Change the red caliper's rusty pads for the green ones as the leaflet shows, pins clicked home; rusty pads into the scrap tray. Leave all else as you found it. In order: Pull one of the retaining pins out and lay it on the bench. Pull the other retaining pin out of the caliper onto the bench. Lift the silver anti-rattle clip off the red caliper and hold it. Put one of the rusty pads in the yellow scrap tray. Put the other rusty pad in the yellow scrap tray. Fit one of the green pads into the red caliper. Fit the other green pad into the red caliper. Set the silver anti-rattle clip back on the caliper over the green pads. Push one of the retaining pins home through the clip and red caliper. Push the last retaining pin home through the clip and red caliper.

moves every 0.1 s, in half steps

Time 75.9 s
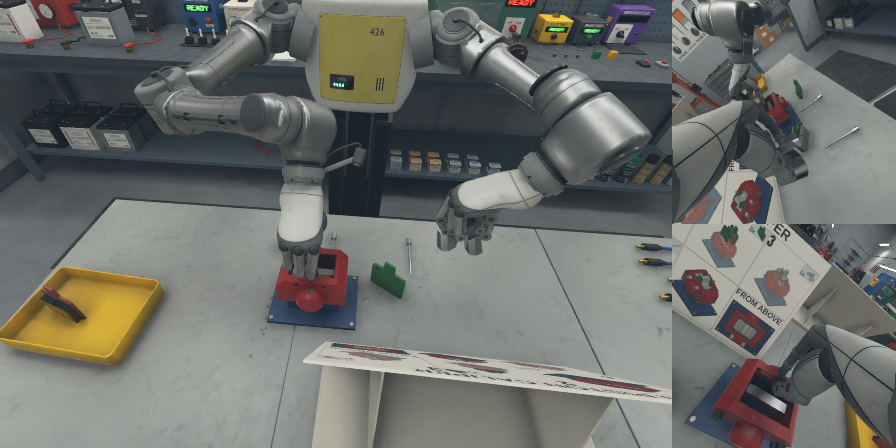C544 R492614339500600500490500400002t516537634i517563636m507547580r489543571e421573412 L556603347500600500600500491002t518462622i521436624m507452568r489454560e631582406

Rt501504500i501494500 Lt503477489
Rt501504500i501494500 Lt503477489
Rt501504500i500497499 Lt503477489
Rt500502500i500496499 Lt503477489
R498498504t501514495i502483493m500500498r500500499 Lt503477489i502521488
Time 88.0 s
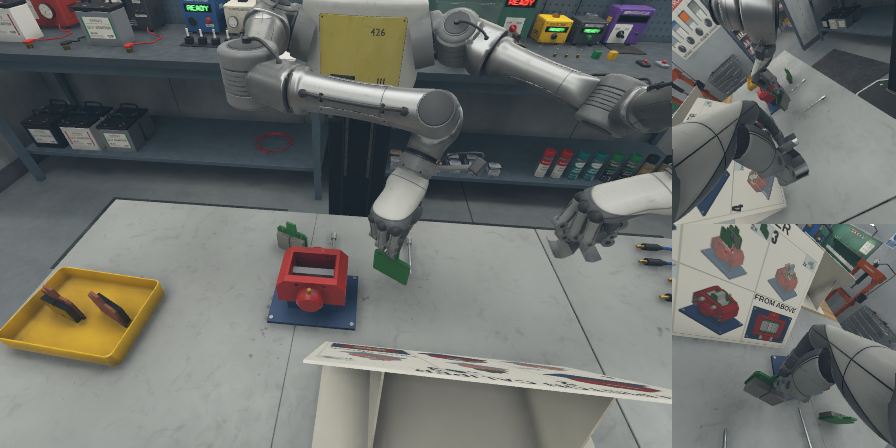C544 R529616351500600500437500423000t517542634i518556635m507549568r489546560e465555402 L601599341500600500600500491002t518462622i520436624m507452568r489454560e645574415

R484454500499490498500t504532485
R469430495499484498500t504532485e463472500
R455416491498480501500t504532484
R446410486498476501500t504532484
R442412485498474501500t504532484 Lt506477490
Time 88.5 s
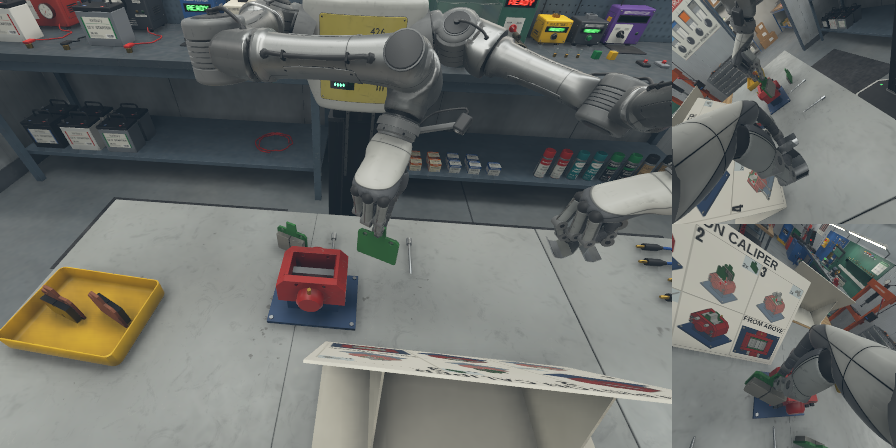C544 R519596347499600499451498413000t517542634i518556635m507549568r489546560e453546404 L601599341500600500600500491002t518462622i520436624m507452568r489454560e645574415

R433424481498472501500t504532484
R422436477498468501500t504532484
R412460475500466500500t504532485
R405486476498468501500t504532485 Lt506477489
R418514481497472500500t504532484
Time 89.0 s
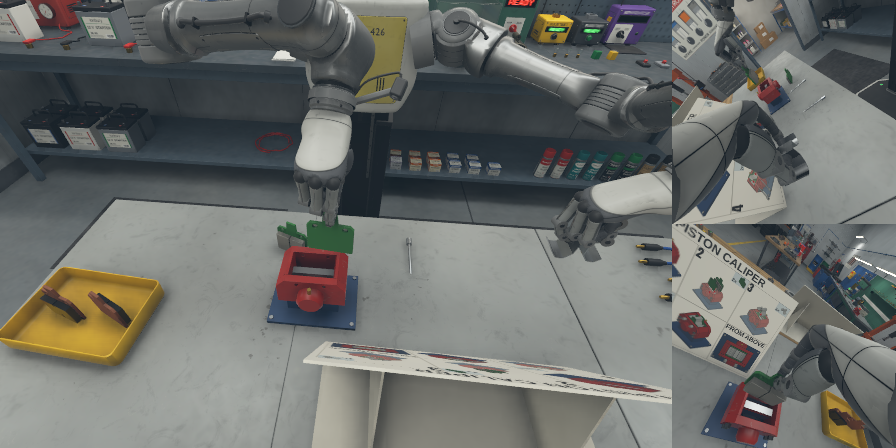C544 R498586341498600497478496402000t517542634i518556635m507549568r489546560e430540410 L601599341500600500600500491002t518462622i520436624m507452568r489454560e645574415

R443532489499478498500t504532484
R470542496500488500500t504532484 Lt506477490
R489542499t504532484 Lt506477490
R497528503t504532484 Lt506477490
R498512504t504532484 Lt506477489
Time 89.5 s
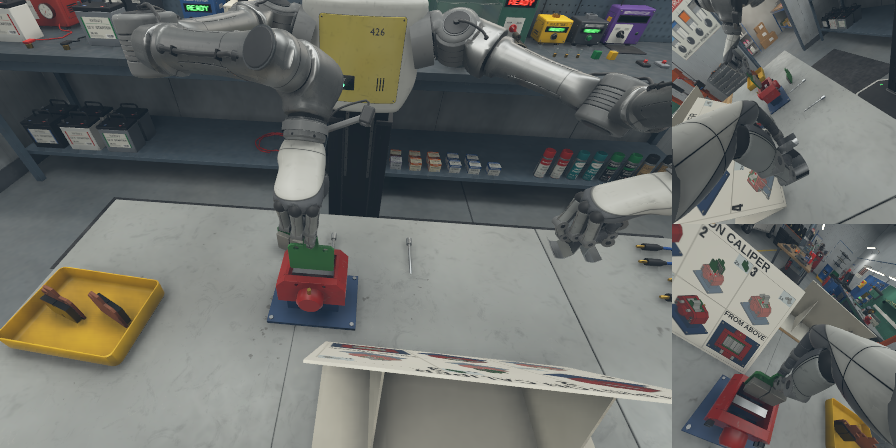C544 R492596339498600497486496401000t517542634i518556635m507549568r489546560e421547412 L601599341500600500600500491002t518462622i520436624m507452568r489454560e645574415

Rt504532485i506468483 Lt506477489
Rt504532485 Lt506477489
Rt504532484 Lt506477490
R498508501t504532484e505516496 Lt506477490
R498526501t504532484e500530497 Lt506477490
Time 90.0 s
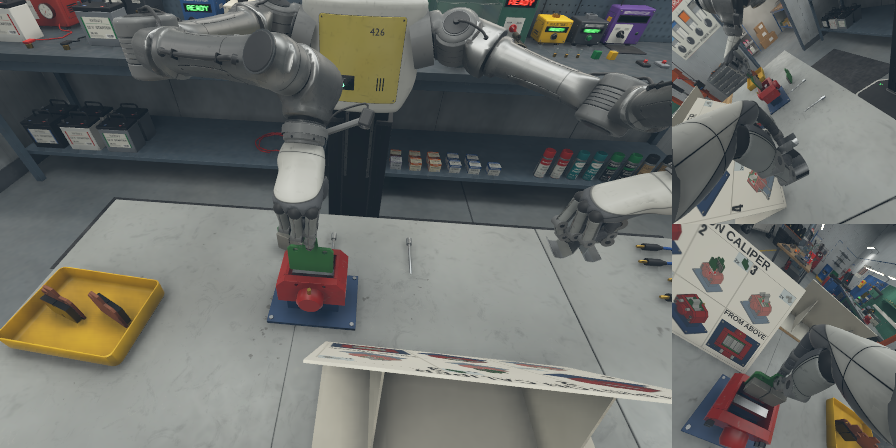C544 R492598339498600497486496401000t517542634i518556636m507549568r489546560e421548412 L601599341500600500600500491002t518462622i520436624m507452568r489454560e645574415

R497542500497498500500t504532484e502530496 Lt506477489
R497546503t504532484e500528497 Lt506477489
R497546503500500500500t504532484 Lt506477489
R498546501t504532484 Lt506477490
R498542501t504532484 Lt506477490
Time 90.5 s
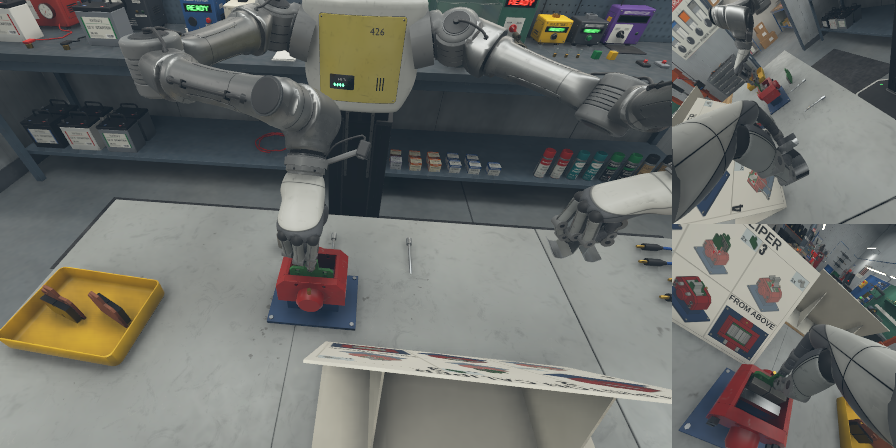C544 R492611338498600496486496401000t517542634i518556636m507549568r489546560e421555412 L601599341500600500600500491002t518462622i520436624m507452568r489454560e645574415

R497532503t504532484 Lt506477490
R497518503t504532484 Lt506477489
Rt504532484 Lt506477489
Rt504532484 Lt506477489
Rt504532484 Lt506477489
R498498504t503529487i506471485 Lt506477489
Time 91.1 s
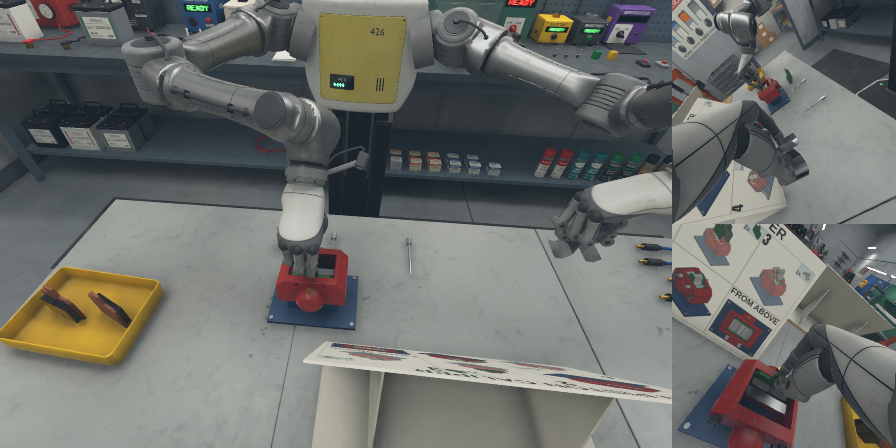C544 R492615338498600496486496401000t517542634i518556636m507549568r489546560e421557411 L601599341500600500600500491002t518462622i520436624m507452568r489454560e645574415

Rt501514495i502486494 Lt506477490
R498496504t500499500i501500500 Lt506477490
Ri500501500 Lt506477489
R498496501 Lt506477489
Rt500500499i500500499 Lt506477489
Rt500499500i500501500 Lt506477489
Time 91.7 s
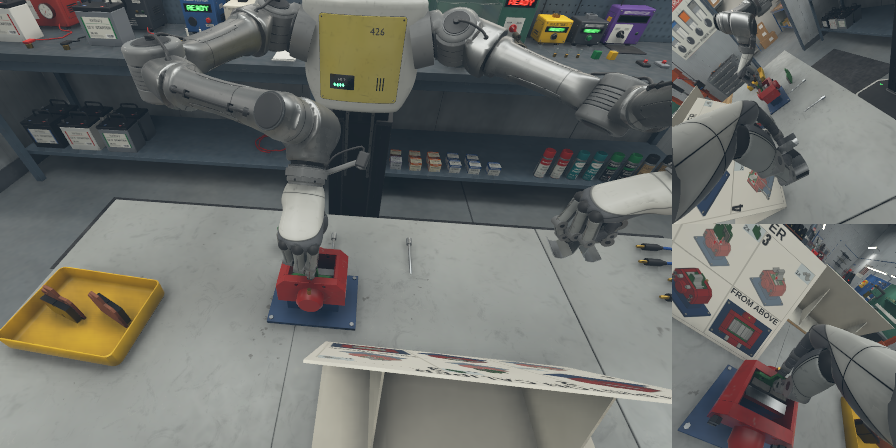C544 R492614338498600496486496401000t517539634i518559636m507549568r489546560e421557411 L601599341500600500600500491002t518462622i520436624m507452568r489454560e645574415

R498480504t499495499i499506499m500500502r500499502 Lt506477489
R497458505t499491500i499511499r500499505 Lt506477489
R493448525500506500500t499494500i499508500m500499507r500497507 Lt506477490
R485452550502512499500t499498501m500497506r500498507 Lt506477490
R477466578502516499500m499499507r500499506 Lt506477489
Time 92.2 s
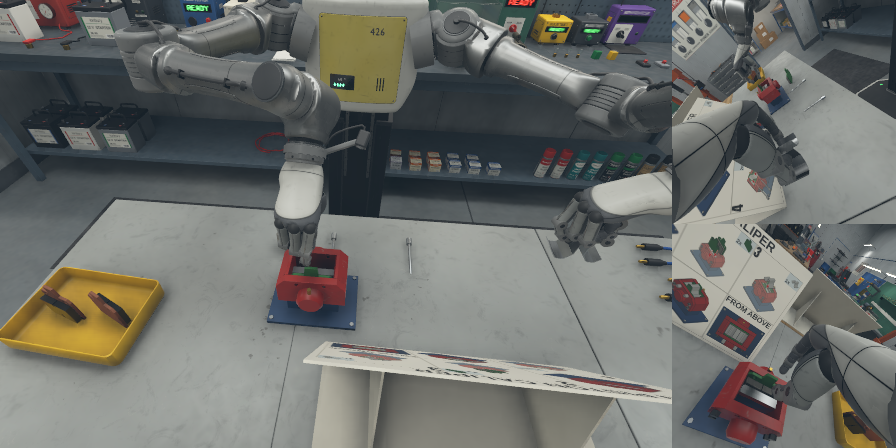C544 R491605343499600496482496402010t516532634i517569636m507547574r489544567e419552413 L601599341500600500600500491002t518462622i520436624m507452568r489454560e645574415

R470484597503522497500m499500506 Lt507477489
R468510604504524499500t500501500m500501504 Lt507477489
R467534600504524499500r500500501 Lt507477489
R466552593506522500500m500500501e475530514 Lt507477489
R468560586506518500500e475536514 Lt507477489
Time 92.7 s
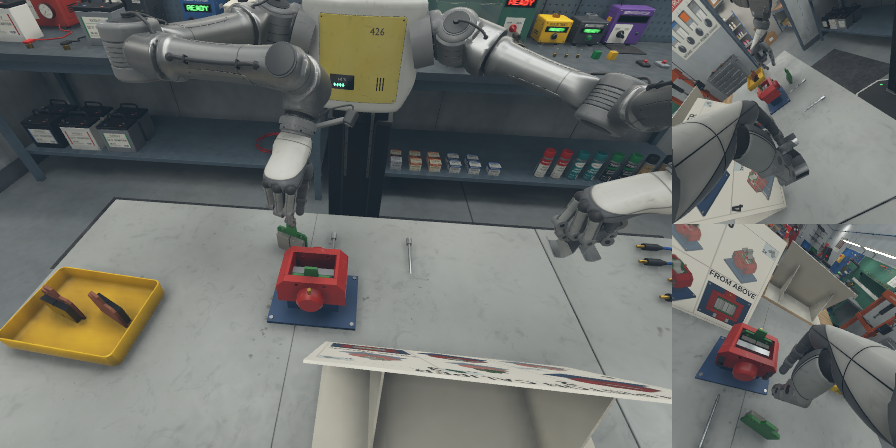C544 R483609368500600497463498407009t516533634i517568636m507547580r489544571e409552418 L601599341500600500600500491002t518462622i520436624m507452568r489454560e645574415

R474554573506514500500e484538509 Lt507477489
R481542554503512500500e490528506 Lt507477489
R488526532 Lt507477489
R495512515 Lt507477490
Lt507477489
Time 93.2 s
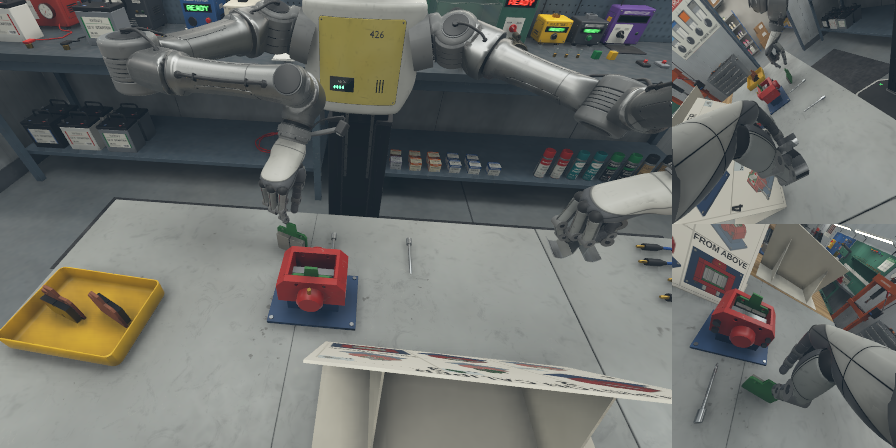C544 R479619379500600499455499410008t516533634i517568636m507547580r489544571e406557421 L601599341500600500600500491002t518462622i520436624m507452568r489454560e645575415

Lt507477489
Lt507477489
Lt507477489
Lt507477489
R498500501 Lt507477489
Lt507477489
R500500503 Lt507477489
Lt507477489
Lt507477489
R497504503 Lt507477489
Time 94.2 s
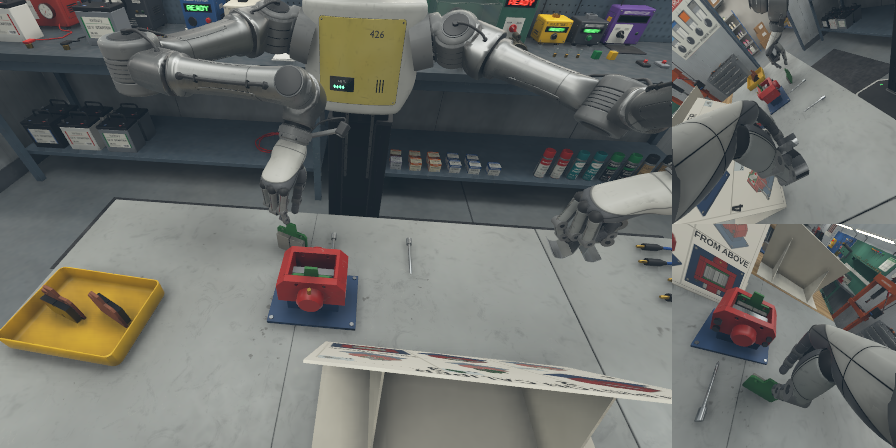C544 R479619379500600500456499410008t516533634i517568636m507547580r489544571e406558420 L601599341500600500600500491002t518462622i520436624m507452568r489454560e645575415

R497520500502502499500 Lt507477489
R496532498 Lt507477489
R496534498 Lt507477489
R496526501 Lt507477489
R497514503 Lt507477489
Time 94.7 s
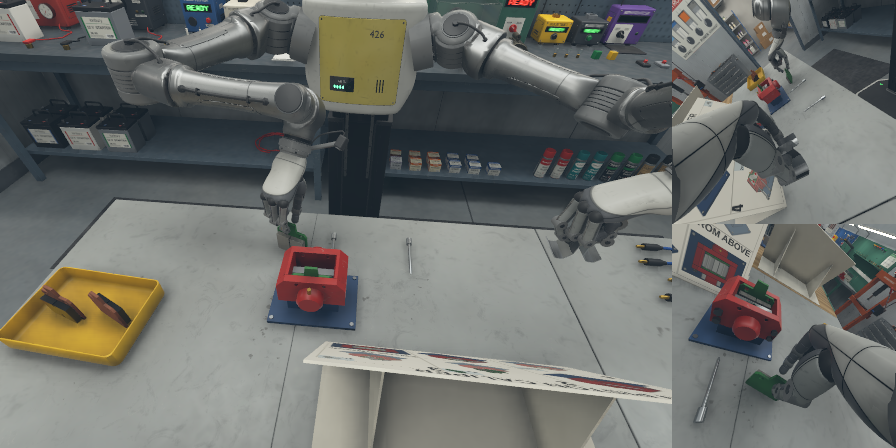C544 R479626379500600501455501411008t516533634i517568636m507547580r489544571e406562420 L601599341500600500600500491002t518462622i520436624m507452568r489454560e645575415

Lt507477489
Lt507477489
Lt507477489
Rt501503500i500497500 Lt507477489
Rt501505500i500495500 Lt507477489
Rt501505500i500494500 Lt507477489
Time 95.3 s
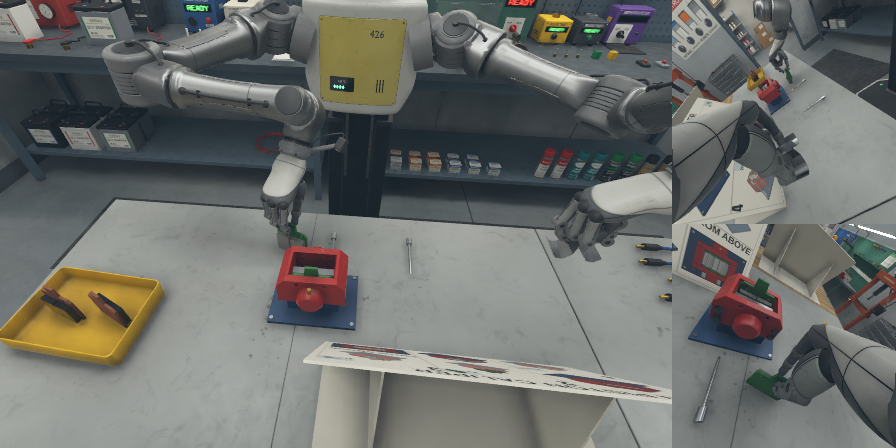C544 R479627379500600500455500411003t516537634i517565636m507547580r489544571e406562420 L601599341500600500600500491002t518462622i520436624m507452568r489454560e645575415

Rt501505500i501494500 Lt507477489
Rt501505500i501494500 Lt507477489
Rt501504500i501494500 Lt507477489
Rt501505500i501494500 Lt507477489
Rt501509497i502490496m500500499r500500499 Lt507477489
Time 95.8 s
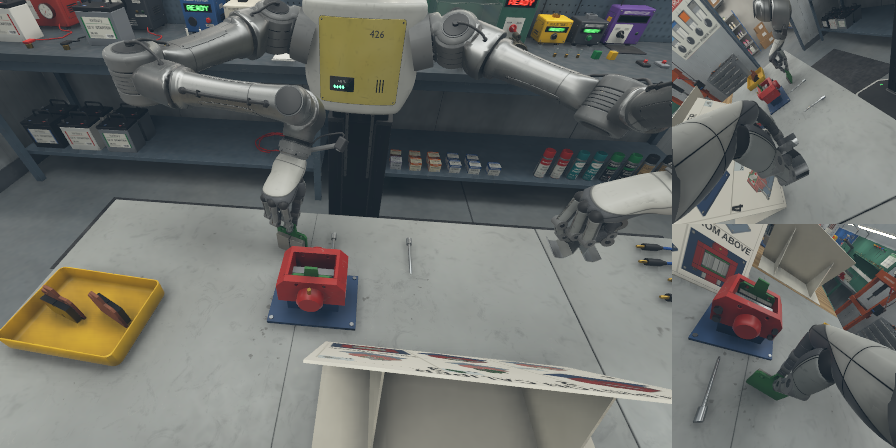C544 R479627379500600500455500411000t517541635i518558636m507547580r489544571e406562420 L601599341500600500600500491002t518462622i520436624m507452568r489454560e645575415

Rt502521491i503479490m500500497r500500497 Lt507477489
Rt504533483i506470482m500500496 Lt507477489
Rt504534483i504470482r500500497 Lt507477489
Rt504533484i502468482m500500497r500500497 Lt507477489
Rt504532484m500500497r500500497 Lt507477489
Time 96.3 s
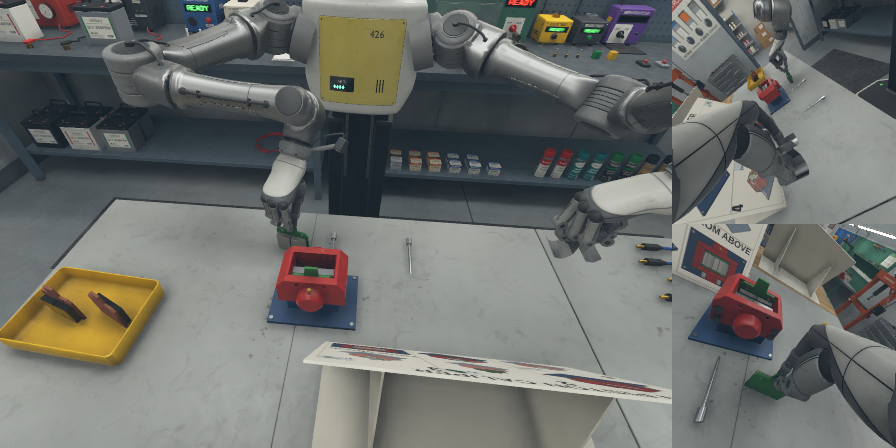C544 R479627379500600500455500411000t517543634i518557636m507547575r489544566e406562420 L601599341500600500600500491002t518462622i520436624m507452568r489454560e645575415

Rt504532484i506467482m500500497r500501497 Lt507477489
Rt504533484m500500497r500501497 Lt507477489
R500490503t504533484m500500497r500501497 Lt507477489
R500470503t504533484m500500497r500501497 Lt507477489
R498450504t504533484m500500497 Lt507477489
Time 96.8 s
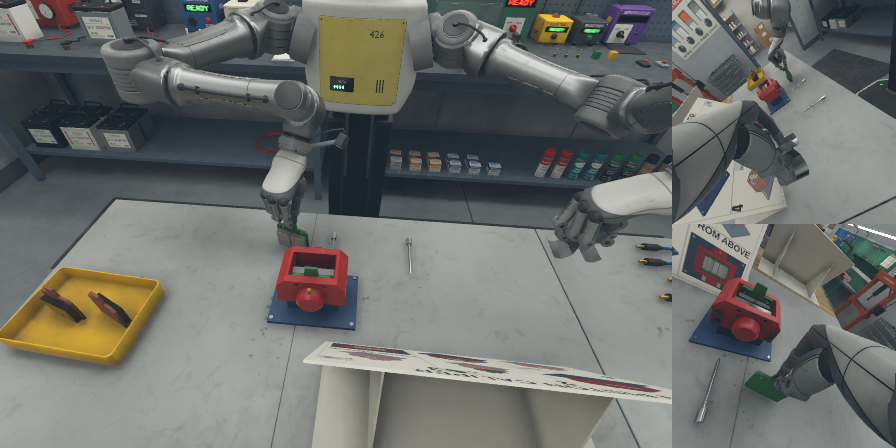C544 R479623379500600500455500411000t517543634i518557636m507547570r489545562e406561420 L601599341500600500600500491002t518462622i520436624m507452568r489454560e645575415

R497442503t504533484m500501498r500501498 Lt507477489
R497450503t504533484m500501498r500501499 Lt507477489
R500472503t504533484m500501499 Lt507477489
Rt504533484m500501499 Lt507477489
Rt504533484 Lt507477489
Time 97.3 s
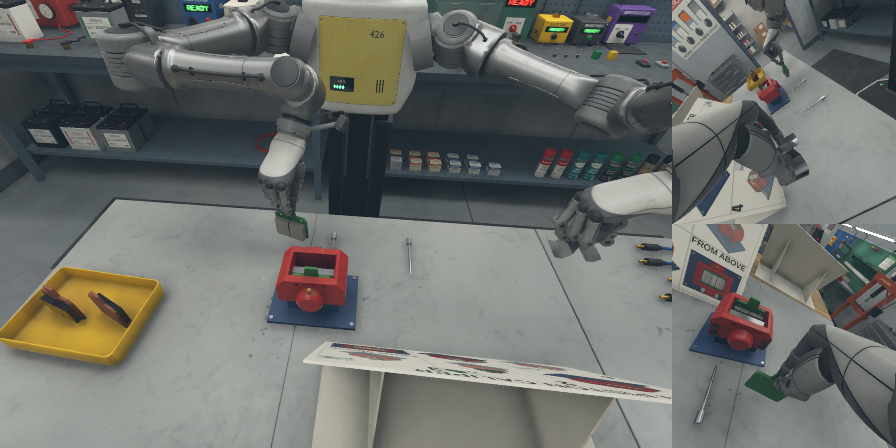C544 R479616379500600500455500411000t517543634i518557636m507549568r489546560e406555421 L601599341500600500600500491002t518462622i520436624m507452568r489454560e645575415

Rt504533484 Lt507477489
R500490500500498500500t504533484 Lt507477489
R503466492500496500500t504533484 Lt507477489
R511440480497492500500t504533484 Lt507477489
R519420467497488500500t504533484 Lt507477489
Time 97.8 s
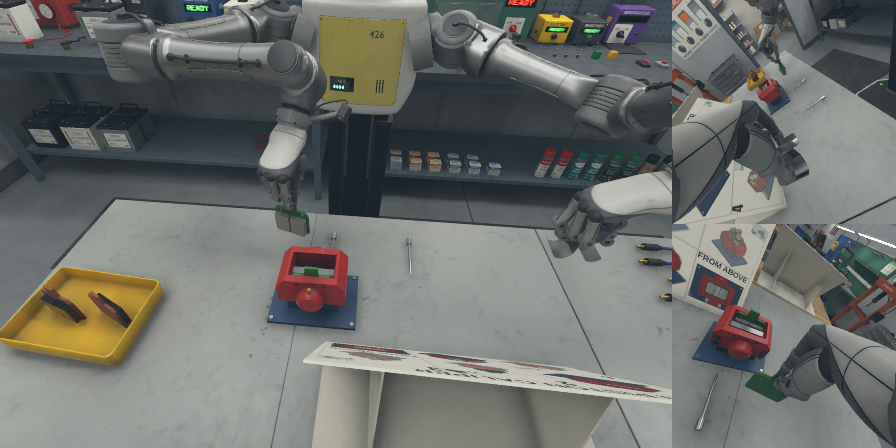C544 R481608375500600499459500409000t517543634i518557636m507549568r489546560e406552420 L601599341500600500600500491002t518462622i520436624m507452568r489454560e645575415

R527410458496486501500t504532484 Lt507477489
R532408448494482500500t504532484 Lt507477489
R535420443494478500500t504532484 Lt507477489
R536442429493476501500t504533484 Lt507477489
R535470425493476501500t504532484 Lt507477489
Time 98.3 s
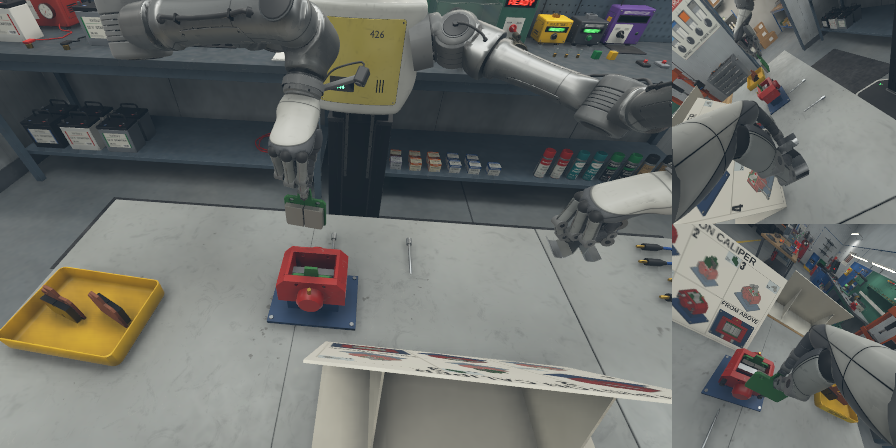C544 R490588359499600496476496403000t517543634i518557636m507549568r489546560e413542417 L601599341500600500600500491002t518462622i520436624m507452568r489454560e645575415

R527500437494480500500t504532484 Lt508477489
R517524459494486500500t504532484 Lt508477489
R506540482t504532484 Lt508477489
R499540498t504532484 Lt508477489
R498524504t504532484 Lt508477489
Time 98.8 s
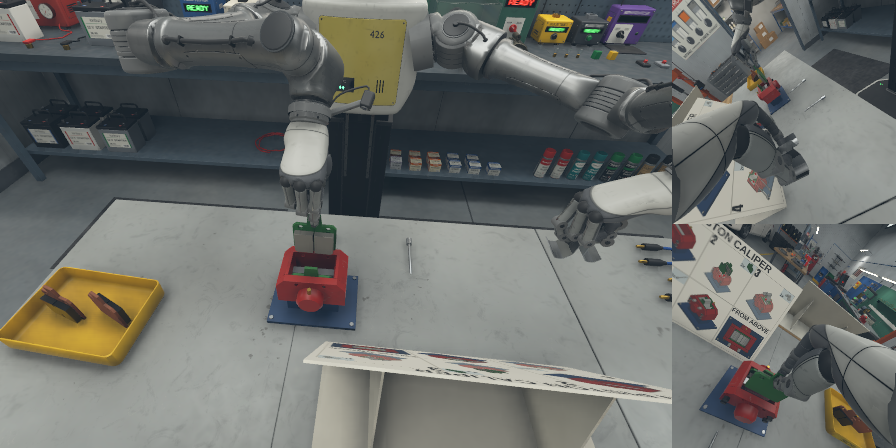C544 R493596351499600493484493401000t517543634i518557636m507549568r489546560e417546415 L601599341500600500600500491002t518462622i520436624m507452568r489454560e645575415

Rt504532484 Lt508477489
Rt504532484 Lt508477489
Rt504532484 Lt508477489
R497502503t504532484 Lt508477489
R494518502497500500500t504532484 Lt508477489
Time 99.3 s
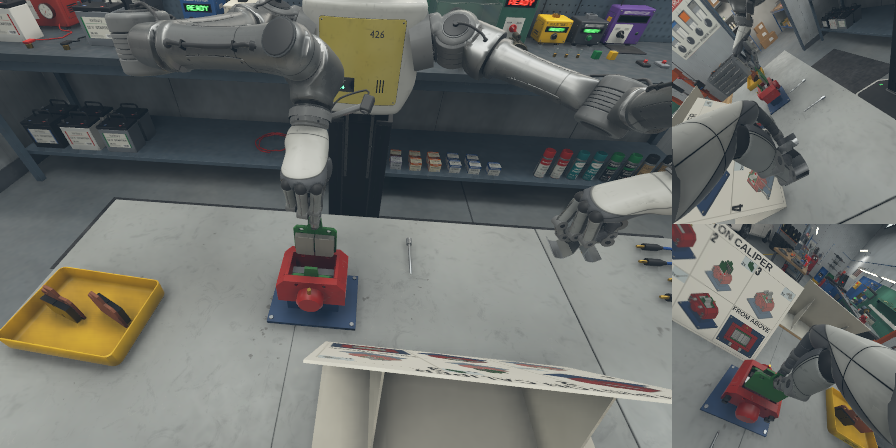C544 R494597351500600493484493401000t517543634i518557636m507549568r489546560e417547415 L601599341500600500600500491002t518462622i520436624m507452568r489454560e645575415

R493534501496498498500t504532484 Lt508477489
R496544501t504532484e497538497 Lt508477489
R498548504t504532484 Lt508477489
R500548506t504532484 Lt508477489
R500546506t504532484 Lt508477489
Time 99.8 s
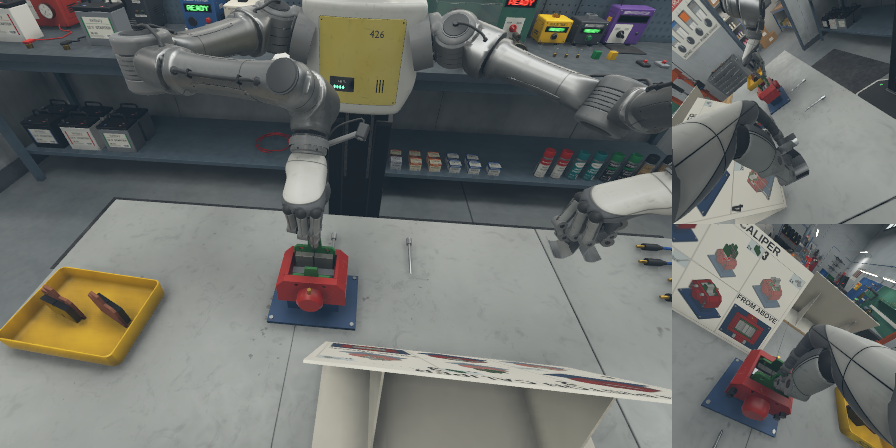C544 R493610350500600492485492401000t517543634i518557636m507549568r489546560e416554414 L601599341500600500600500491002t518462622i520436624m507452568r489454560e645575415

R498536504t504532484 Lt508477489
R497526505t504532484 Lt508477489
R498510504t504532484 Lt508477489
Rt504532484 Lt508477489
Rt504532484 Lt508477489
Rt504532484 Lt508477489
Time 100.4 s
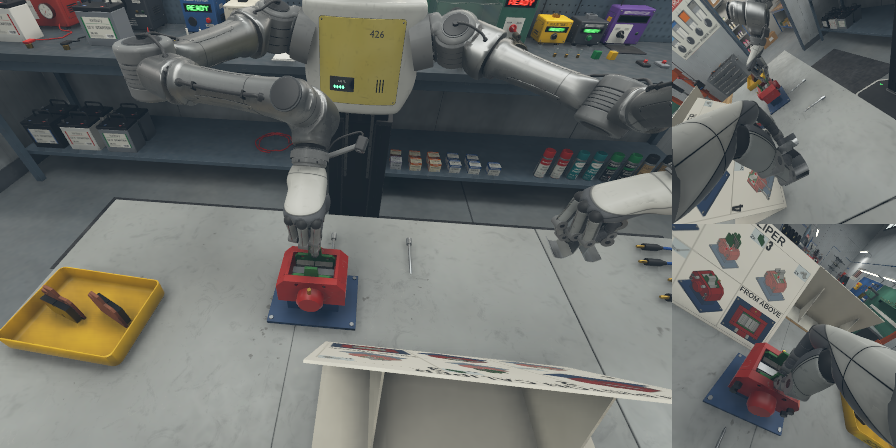C544 R493615351500600491485492401000t517543634i518557636m507549568r489546560e416558414 L601599341500600500600500491002t518462622i520436624m507452568r489454560e645575415

Rt503522491i504477489 L493496504t508477489
Rt501505498i501494498 L473492505t508477489
Rt500499500i500501500 L448488508t508477489
R497498503 L418484510t508477489
Rt500499500 L400482513t508477489
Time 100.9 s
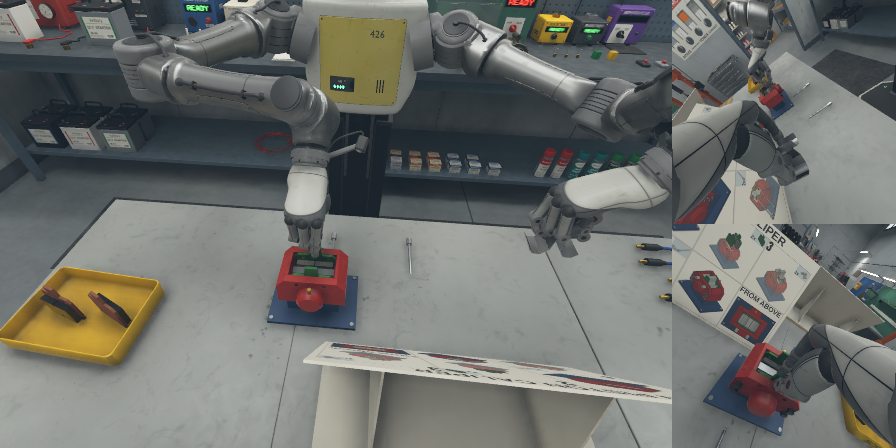C544 R493615351500600491485492401000t517541634i518560636m507549568r489546560e416558414 L588597342500600500600500491002t518462622i520436624m507452568r489454560e643575413

Ri500500499 L390482513t508477489
R497492503t500497499i500503499 L388484515t508477489
R498472504t499493500i499508499m500499505r500498504 L387484513t508477489
R493452504t498492500i498509499m500499504r500497507 L389484512t508477489
R471440509501500502500t499495500i498506500m500499508r500497507 L389484512t508477489
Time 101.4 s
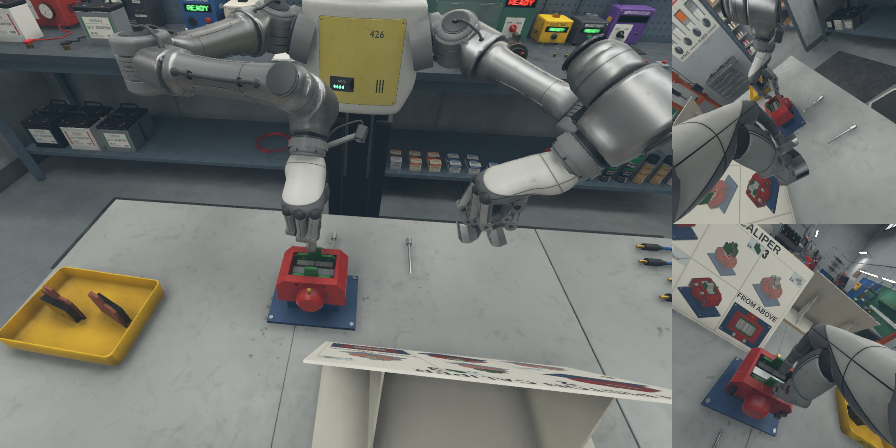C544 R492608351500600491485492401008t516534634i517568635m507548572r489544566e415555415 L559593344500600500600500491002t518462622i520436624m507452568r489454560e632577404

R447442515503500500500i499502501m500501505r500499506 L387484510t508477489
R425448520503500500500m500501504r500500504 L386484509t508477489e436492463
R409456523504500499500m500500502 L385486507t508477489e432490464
R402470524t500500501i500499500m500500502 L388486505t508477489e425494465
R401484523506500500500m500500502r500500501 L388490502t508477489
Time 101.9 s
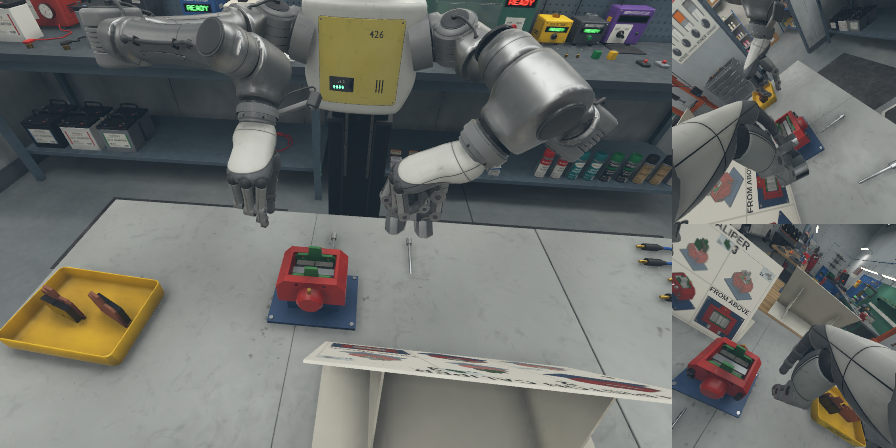C544 R470597356500600494485494401009t516533634i516568636m507548578r489543571e400548426 L529590345500600501600500491002t518462622i520436624m507452568r489454560e614575394

R401500523m500500502 L390496498t508477489
R399512521506500500500 L391502497t508477489
R401520523m500499501 L392512498t508477489
R405522524503500500500m500499501 L397528500t508477489
R410524525503500500500 L407546506t508477489
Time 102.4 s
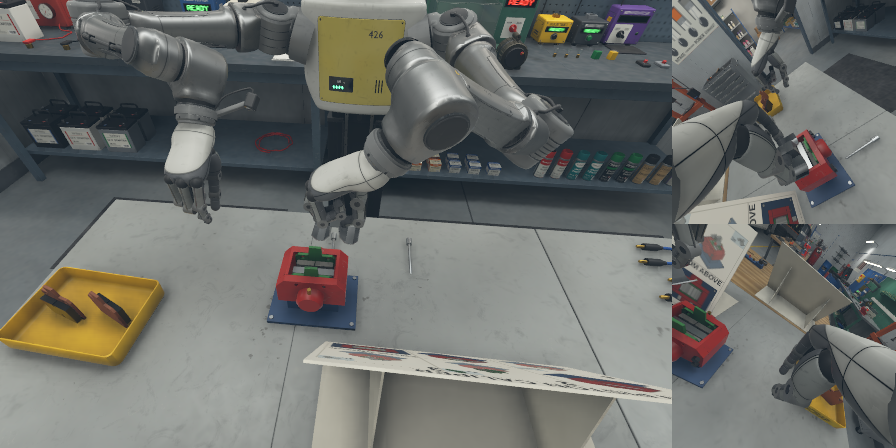C544 R444602362500600498485498401009t516533635i516568636m507547580r489543571e383549444 L500594344501600501600500491002t518462622i520436624m507452568r489454560e592575388

R421522521503500500500 L427556508t508477489
R441516517503502500500 L460558506t508477489
R462510511503502500500 L489546502t508477489
R487504506 L504526502t508477489
R500500503 Lt508477489
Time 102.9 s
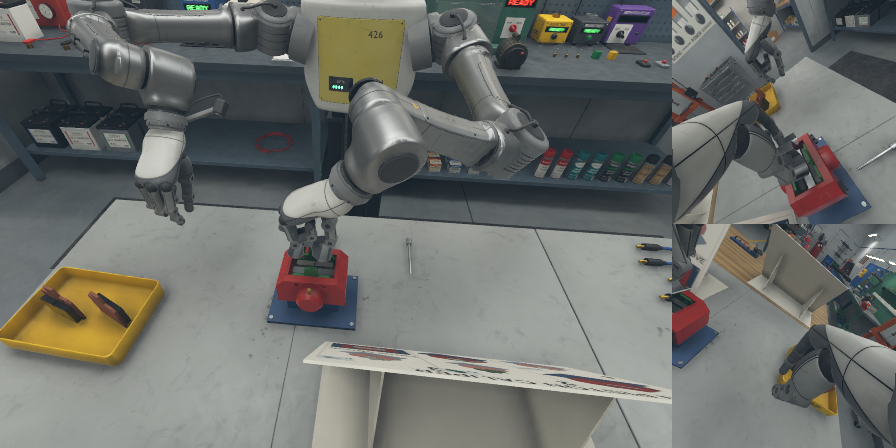C544 R432605365500600500485500401008t516533635i516568636m507547580r489543571e377550455 L492606345500600501600500491002t518462622i520436624m507452568r489454560e584581388

R503498503 Lt508477489
Lt508477489
Lt508477489
Lt508477489
R506496500 L507500502t508477489
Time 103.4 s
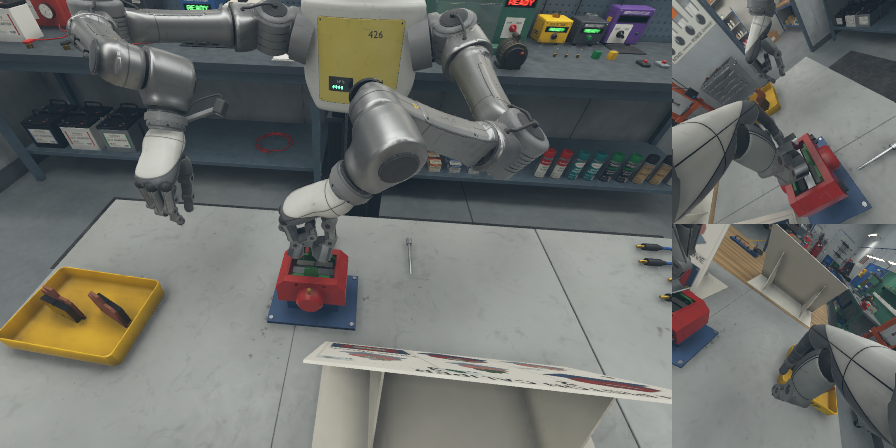C544 R432606365500600500485500401008t516533635i516568636m507547580r489543571e377550455 L492606345500600500600500491002t518462622i520436624m507452568r489454560e584582389

R508496501 L508500501t508477489
Lt508477489
Lt508477489
Lt508477489
Lt508477489
L503498503500498500500t508477489
L503502500500494503500t508477489
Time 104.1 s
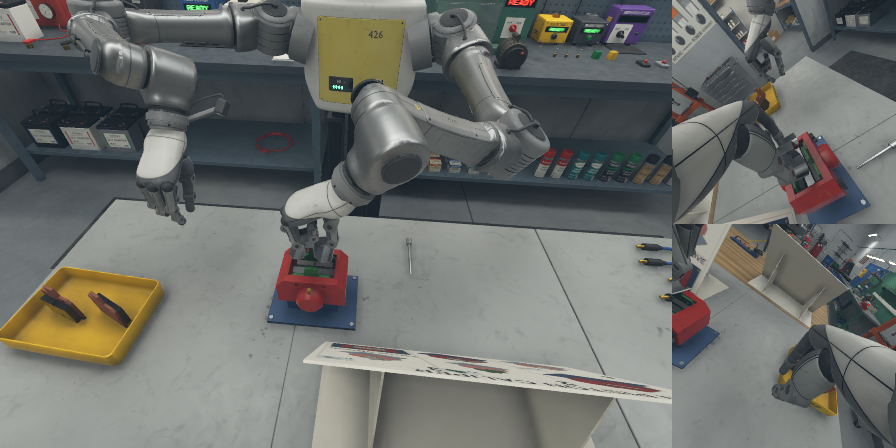C544 R433605365500600500485500401008t516533635i516568636m507547580r489543571e377550454 L493606345500600500600500491002t518462622i520436624m507452568r489454560e585582389

L502504499500492503500t508477489
L502508499500492503500t508477489
L501514502498494501500t508477489
L503524503t508477489
L503530503t509477489
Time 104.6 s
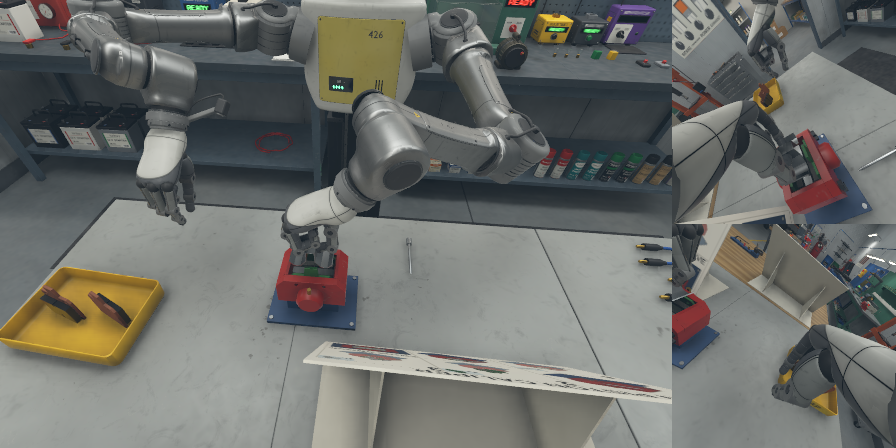C544 R433605365500600500485500401008t516533635i516568636m507547580r489543571e377550454 L493610344499600500600501497002t518462622i520436624m507452568r489454560e586585389

L501532502t509477489
L501528502t509477489
L503524503t509477489
L504516502t509477489
L504506502t509477489
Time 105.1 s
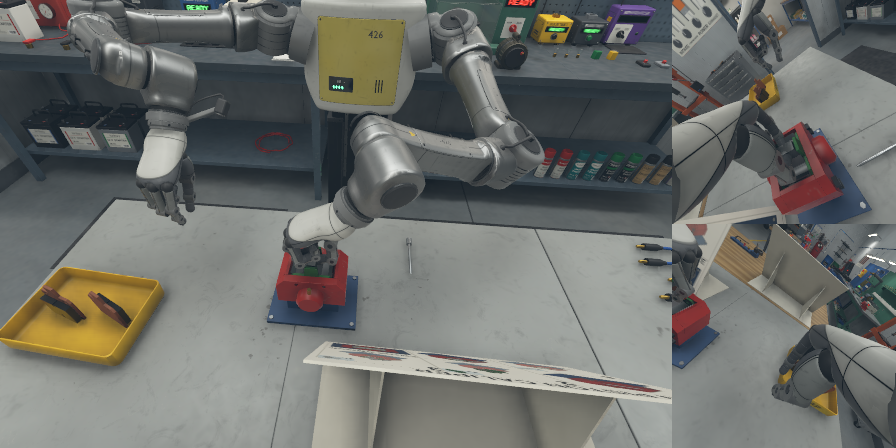C544 R433605364500600500485500401008t516533635i516568636m507547580r489543571e377550454 L493617344499600500600501497002t518462622i520436624m507452568r489454560e587589391

Lt509477489
Lt509477490
Lt509477490
Lt505487495i501512494
L503498503t500499500i500501500
Lt500501500i500499500
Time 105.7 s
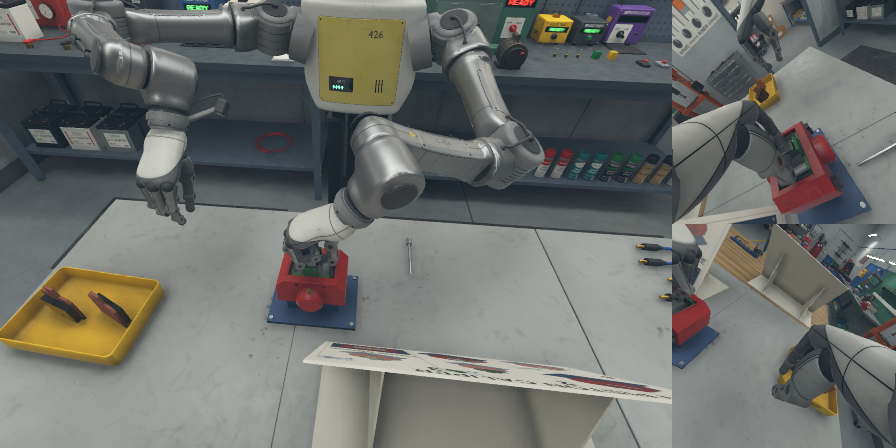C544 R433605365500600500485500401008t516533635i516568636m507547580r489543571e377550454 L493617344499600500600501497003t517463623i519435624m507452568r489454560e587589391

hold
Lt500501500i500499500
hold
Lt499504500i500496500
Lt499508499i499492499m500501505r500502505
L501488502i499494499m500501506r500503507
L501466502t500504500m500500506r500503507
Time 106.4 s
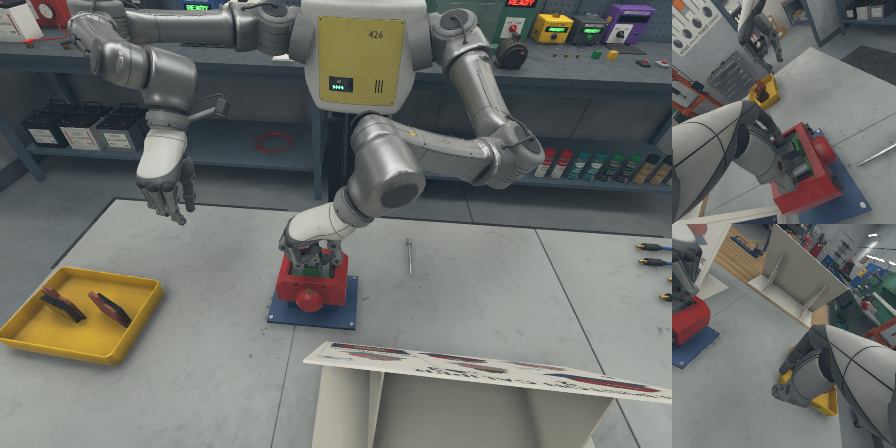C544 R433605364500600500485500401008t516533635i516568636m507547580r489543571e377550454 L493616344498600500600502497015t516472622i518427623m507453573r489456566e587589391

L505452515m500500507r500501506
L508454540500502500500
L515468566m499501504e531496502
L522488589502504499500r500499501
L526512600m500500501
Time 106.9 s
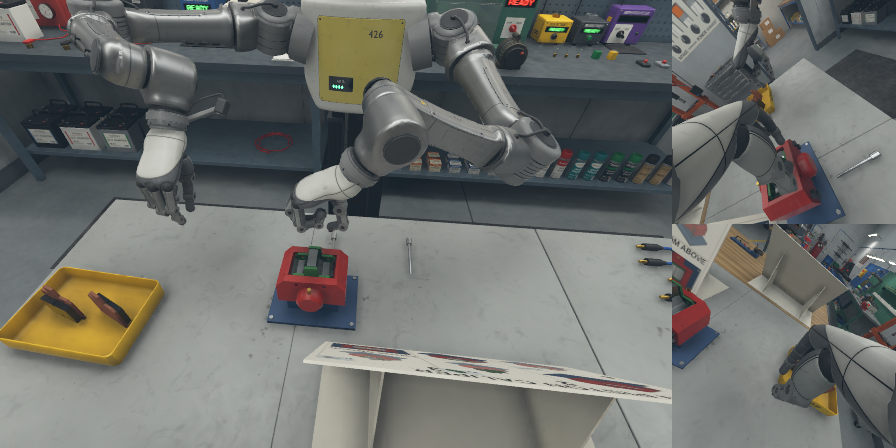C544 R433605365500600500485500401008t516533635i516568636m507547580r489543571e377549454 L496608359499600499600501495015t516472622i518427623m506453579r489457571e594587391

L526540597502504499500r500500501
L525560590
L524570583503504500500
L523574578503504500500
L520576572502504499500
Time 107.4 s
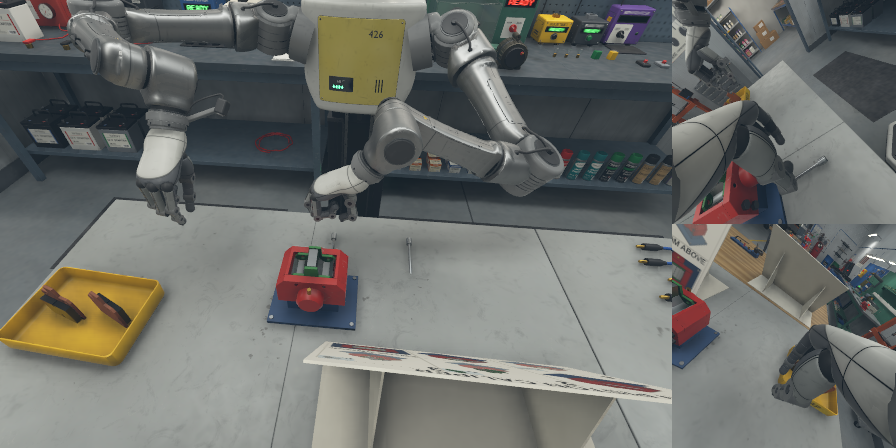C544 R433605364500600500485500401008t516533635i516568636m507547580r489543571e377550454 L501625381499600500600501492016t516472622i518427623m507453580r489457571e605601399

L516570561
L510558539502502499500
L507540520
L504520507
hold
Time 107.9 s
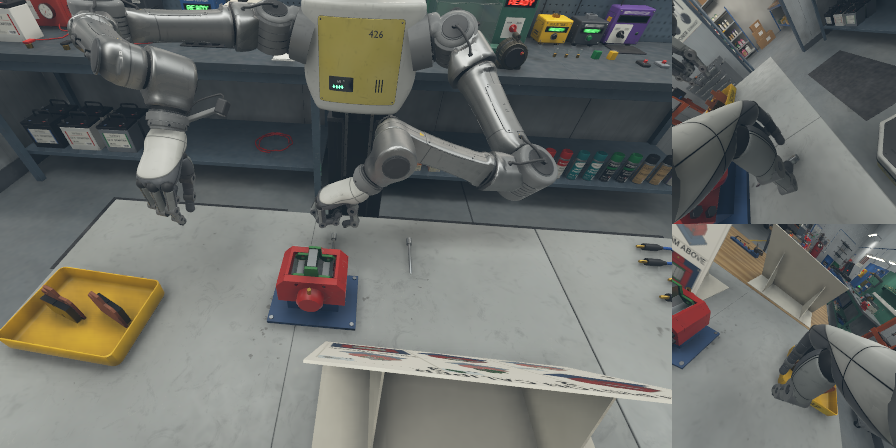C544 R433605364500600500485500401008t516533635i516568636m507547580r489543571e377550454 L503636388500600500600500491016t516472622i518427623m507453580r489457571e609609405

hold
hold
L504520502500502500500t501498500i500502500
L506542500t500496499i500503499r500500499
L506550500498502501500t500499500i499501500r500499500
L503540500t500497500i500502500r500500499
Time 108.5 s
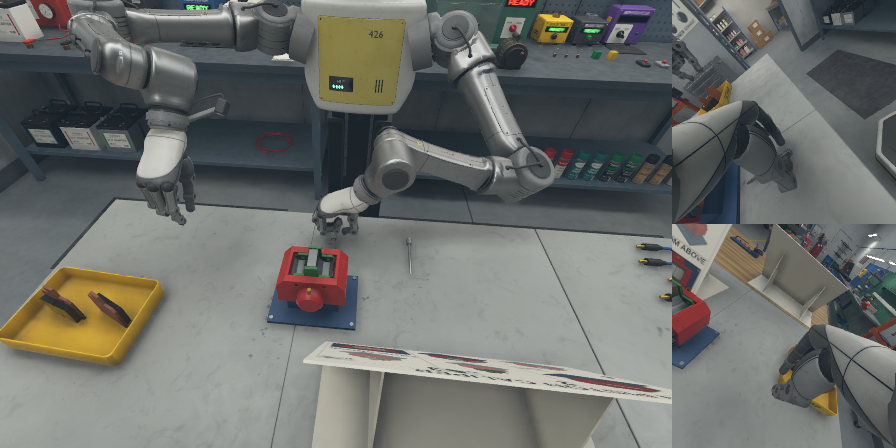C544 R433605364500600500485500401008t516533635i516568636m507547580r489543571e377550454 L504643388500600500600500490012t516469622i518429623m507453580r489457571e610613407

L503524503t500493498i501507498m500500497r500500498
Lt500501500i500500501m500500501r500500501
Lm500500501r500500501
Lt499504501i499495502
L501500502t500500501i499498502
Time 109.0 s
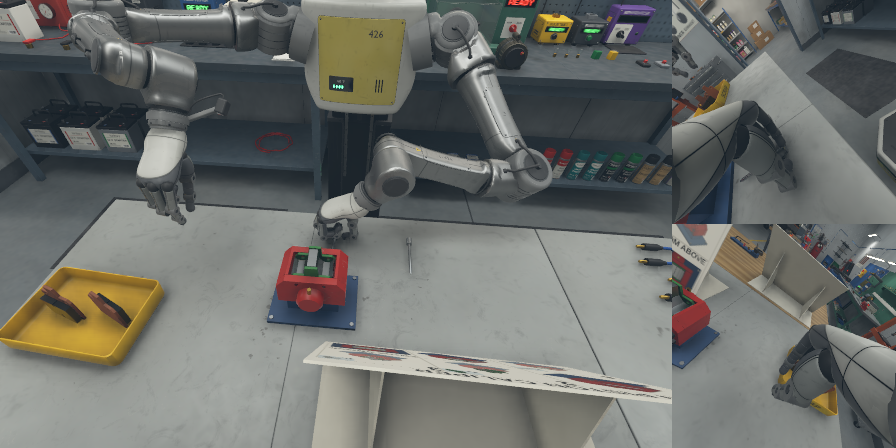C544 R433605365500600500485500401008t516533635i516568636m507547580r489543571e377550454 L504646388499600500599500490011t516470622i518431623m507453580r489456571e610614408

Lt501496500i500503501
hold
Lt501495500i501504501
Lt501496500i501504500
Lt500496500i500504500
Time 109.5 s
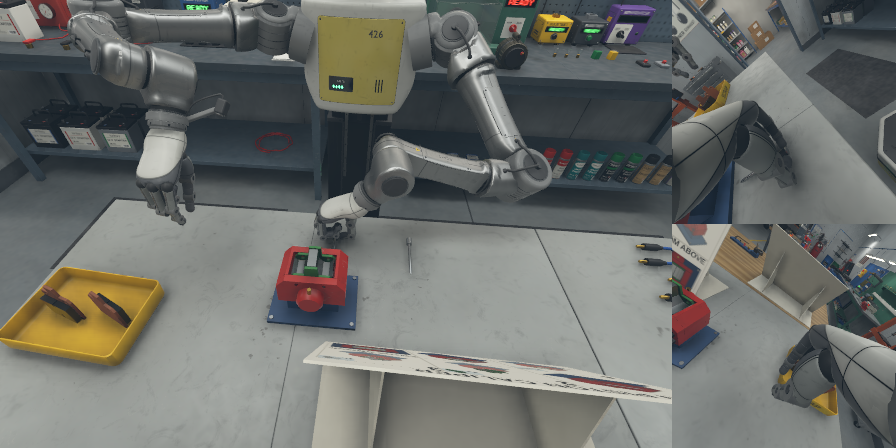C544 R433605365500600500485500401008t516533635i516568636m507547580r489543571e377550454 L503646388499600500599501490003t517464622i519435623m507453580r489456571e610614408

Lt501496500i500504500
Lt500499500i500501500
Lt501491496i502509496m500500498r500500498
Lt501482492i503516491m500500496r500500497
Lt502478490i504520488r500500497
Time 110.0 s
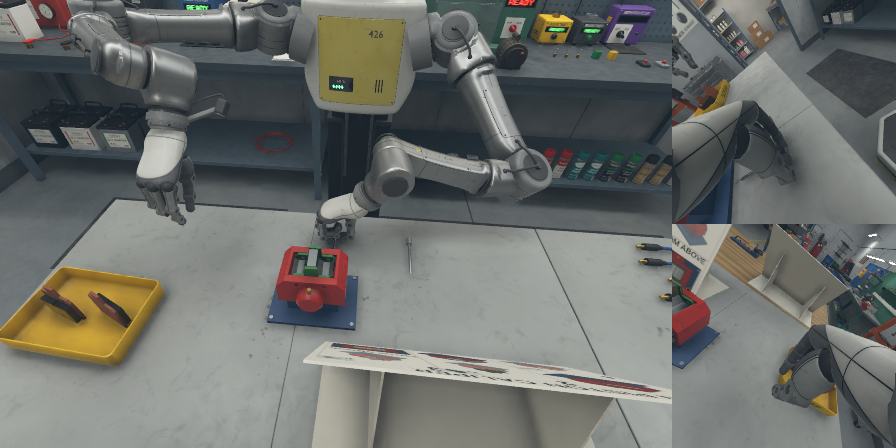C544 R433605364500600500485500401008t516533635i516568636m507547580r489543571e377550454 L504646388500600500599500490000t518461621i519438622m507453578r489456570e610614408

Lt502479492i504518490m500500497r500500497
Lt502480492i504519490m500500497r500500497
Lt502480492m500500497r500500497
Lt502480491m500500497r500500497
L501498502t502480491i504519489m500500497r500499497
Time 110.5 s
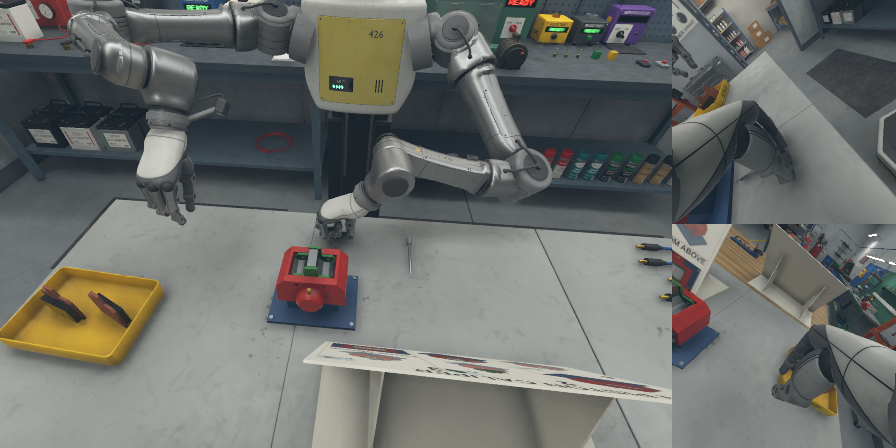C544 R433605365500600500485500401008t516533635i516568636m507547580r489543571e377550454 L504646388500600500599500490000t518460621i519438622m507453573r489456565e610614408

L501484502t502480491m500500497r500499497
L501466502t502480491m500500497
L494446505499500496500t502480491m500499497r500499498
L484432512496500490500t501480491
L465424512495500485500t501480491m500499499r500499499
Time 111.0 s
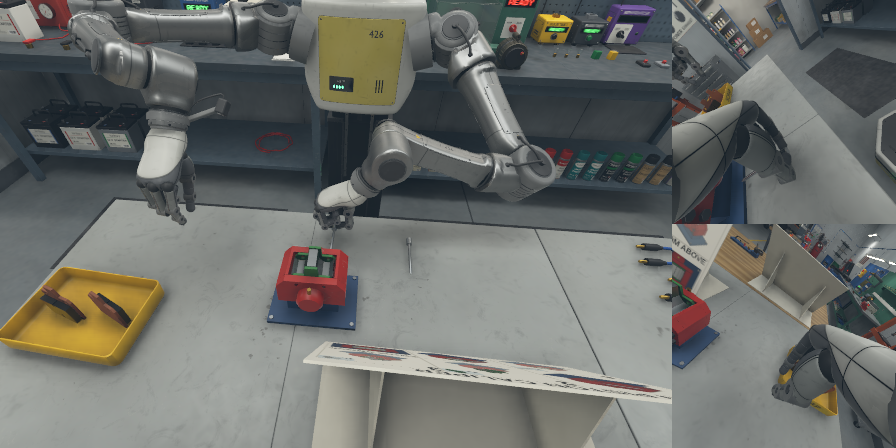C544 R433605365500600500485500401008t516533635i516568636m507547580r489543571e377550454 L502636389503600499599497490000t518460621i519438622m507452568r489455561e607609404

L448424508494500481500t501480491r500499499
L447434491493500480500t501480491
L456448477493500480500t501480491
L474470470495500485500t501480491
L490486467t501480491
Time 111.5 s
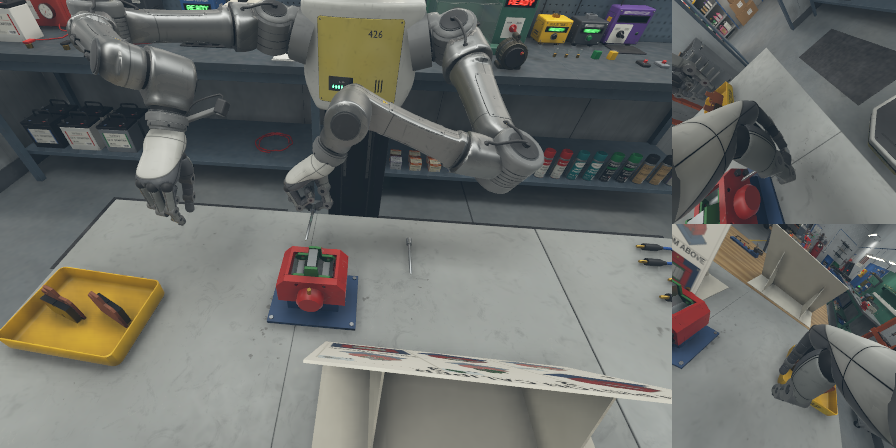C544 R432605364500600500485500401008t516533635i516568636m507547580r489543571e377550454 L491622385520598494597480490000t518460621i519438622m507452568r489454560e589593392

L499496477t501480491
L503498492t501480491
Lt501480491
L501498502t501480491
Lt501480491
